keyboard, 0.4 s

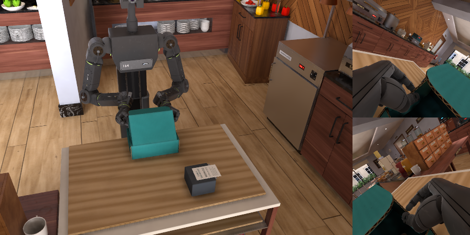R -233 935 1315, 62 27 -74, -76 -2 -65, 0, tips 13 29 102, 14 46 103, 6 38 53, -8 36 47, -18 35 43. L -4 943 1357, -14 23 -96, -99 2 14, 0, tips 13 -34 102, 14 -44 103, 6 -38 53, -9 -35 47, -18 -35 43. Base. Camera 1073, 1 56 83, 100 -2 0

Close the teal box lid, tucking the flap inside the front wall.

R> a23 r16 s6 i7 q19 j10 z35 thumb 0 -24 2 index -1 27 3 middle 0 -1 7 ring 0 -1 6 little 0 -2 4
